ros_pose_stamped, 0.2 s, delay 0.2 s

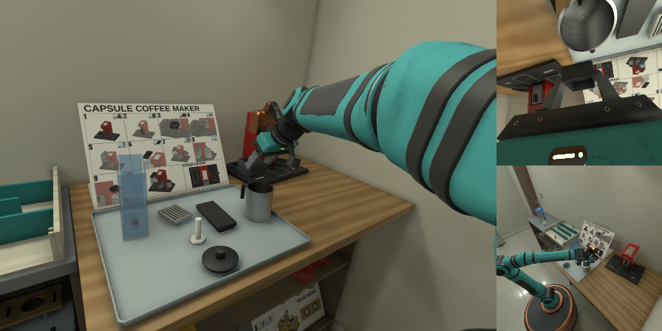R 497 -276 1005, 61 -7 -79, 12 99 0, 57. Camera 28 239 1250, 66 -67 -34, -68 -73 9
pose: {position: {x: 0.4967, y: -0.2762, z: 1.0052}, orientation: {x: 0.056, y: 0.944, z: -0.017, w: 0.324}}
gripper: {position: 0.0572}

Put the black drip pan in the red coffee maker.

pose: {position: {x: 0.5250, y: -0.3962, z: 0.9933}, orientation: {x: 0.034, y: 0.944, z: -0.011, w: 0.327}}
gripper: {position: 0.0473}
